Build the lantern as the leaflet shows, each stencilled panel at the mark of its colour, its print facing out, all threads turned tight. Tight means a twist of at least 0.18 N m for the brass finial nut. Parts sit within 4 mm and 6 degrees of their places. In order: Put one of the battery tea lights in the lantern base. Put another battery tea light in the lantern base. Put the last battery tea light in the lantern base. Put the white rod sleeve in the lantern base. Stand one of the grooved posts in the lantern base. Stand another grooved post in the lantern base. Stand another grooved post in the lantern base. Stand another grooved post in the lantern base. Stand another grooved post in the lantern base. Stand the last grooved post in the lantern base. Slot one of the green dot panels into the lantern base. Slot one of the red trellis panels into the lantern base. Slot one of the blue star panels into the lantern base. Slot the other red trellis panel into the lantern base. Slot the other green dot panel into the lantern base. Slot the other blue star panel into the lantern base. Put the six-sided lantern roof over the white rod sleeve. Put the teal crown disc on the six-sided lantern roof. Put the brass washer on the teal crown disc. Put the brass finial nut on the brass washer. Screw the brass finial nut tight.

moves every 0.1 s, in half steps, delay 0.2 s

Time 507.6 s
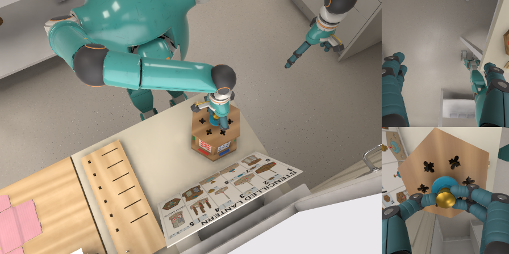C569 R515710336500600500463500593017t500481629i512515630m488515630e442633334 L590697383500600500411500454126t500575645i512426647m488426647e579654455

R500508500500516500500
R502508499500516500500
R500510500500510500500
hold
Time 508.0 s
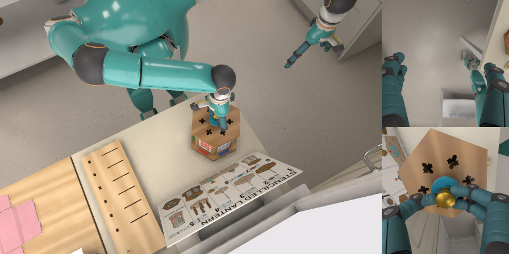C569 R515710336500600500472500596017t500481629i512515630m488515630e442633335 L589697383500600500411500454126t500575645i512426647m488426647e579654455

hold
R502500499500500500500
hold
hold
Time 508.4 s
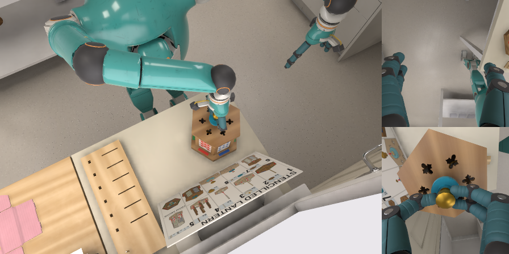C569 R515710336500600500473500596017t500481629i512515630m488515630e442633335 L590697383499600501411500454126t500575645i512426647m488426647e579654455

R500502500
Rt500513493i500489495m500489495
R500506500t500505497i500495498m500495498
R500508500501504502500t500499500i500501500m500501500
R499510498t500498500i500502500m500502500
